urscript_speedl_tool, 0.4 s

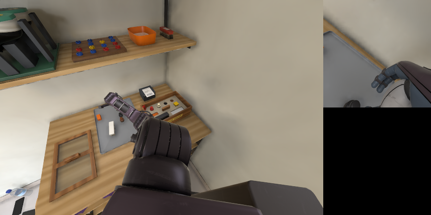R -332 608 529, 0 100 0, -36 0 93, 32, tips 13 17 104, 20 62 105, 5 61 105, -8 34 55, -18 33 50. Base. Head -83 49. Camera 717, 0 75 66, 100 0 0

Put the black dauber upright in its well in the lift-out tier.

speedl(in_tool([-0.002, -0.001, 0.053, 0.00, 0.00, 0.00]), a=5)
rq_move(155)
set_thumb([0.000, 0.000, 0.000])
set_index([0.000, 0.000, 0.000])
set_middle([0.000, 0.000, 0.000])
set_ring([0.000, 0.000, 0.000])
set_little([0.000, 0.000, 0.000])
set_base([0.000, 0.000, 0.000])
set_head([0.00, 0.00])
